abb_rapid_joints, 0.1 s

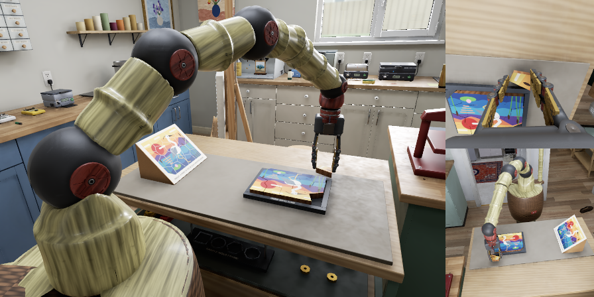R joints 42 51 18 50 0 61 151, 618 -524 914, 0 0 -100, -22 -98 0, 51. Torso joints 244. Base. Camera -326 -277 1359, 92 11 -38, 11 -99 -3
MoveAbsJ [41.8,50.9,17.7,50.2,0.0,60.7,150.7], vmax, fine, tool0;
g_MoveTo 51.5;
Set_torso [244.2];
Set_base [0.0,0.0,0.0];

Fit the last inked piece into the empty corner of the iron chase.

MoveAbsJ [42.6,44.9,19.8,55.6,0.1,59.3,135.4], vmax, fine, tool0;
g_MoveTo 43.1;
Set_base [0.0,-0.2,0.0];
